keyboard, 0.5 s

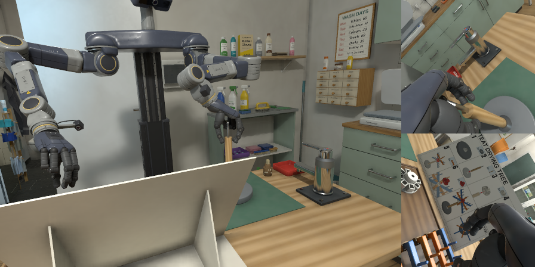R -364 237 541, 3 94 -35, 82 -22 -53, 46, tips 15 17 124, 24 77 125, 6 77 125, -10 40 66, -21 39 60. L 83 201 746, 0 100 0, -99 0 -14, 29, tips 15 -25 124, 23 -69 126, 6 -69 125, -10 -40 66, -22 -39 60. Base. Camera 402, -1 23 97, 100 5 0

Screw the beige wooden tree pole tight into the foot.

L> x13 thumb 0 -1 0 index 0 7 0 middle 0 6 0
